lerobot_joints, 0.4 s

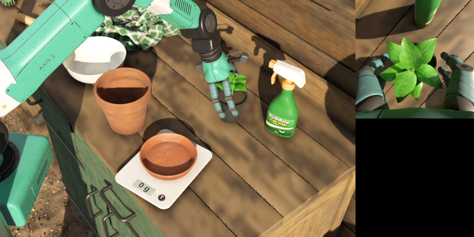R joints 45 55 81 149 -32 -19, 463 -502 73, -1 -37 -93, -100 3 0, 109, tips 18 -62 147, 18 63 147, -18 63 147, -18 -63 146. Torso joints 893. Camera -521 -507 971, 70 11 -71, 14 -99 -2
{"j1.pos": 45.1, "j2.pos": 54.8, "j3.pos": 81.0, "j4.pos": 149.5, "j5.pos": -32.5, "j6.pos": -19.4, "grip.pos": 87, "thumb_x.pos": 18.3, "thumb_y.pos": -62.5, "thumb_z.pos": 147.0, "index_x.pos": 18.4, "index_y.pos": 62.9, "index_z.pos": 147.1, "middle_x.pos": -18.4, "middle_y.pos": 62.6, "middle_z.pos": 146.7, "ring_x.pos": -18.4, "ring_y.pos": -63.0, "ring_z.pos": 146.5, "t1.pos": 892.7}

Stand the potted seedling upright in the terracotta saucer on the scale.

{"j1.pos": 45.1, "j2.pos": 54.8, "j3.pos": 81.2, "j4.pos": 149.4, "j5.pos": -32.3, "j6.pos": -19.3, "grip.pos": 76, "thumb_x.pos": 18.3, "thumb_y.pos": -49.5, "thumb_z.pos": 147.0, "index_x.pos": 18.4, "index_y.pos": 52.0, "index_z.pos": 147.0, "middle_x.pos": -18.4, "middle_y.pos": 50.7, "middle_z.pos": 146.6, "ring_x.pos": -18.4, "ring_y.pos": -51.1, "ring_z.pos": 146.4, "t1.pos": 892.7}
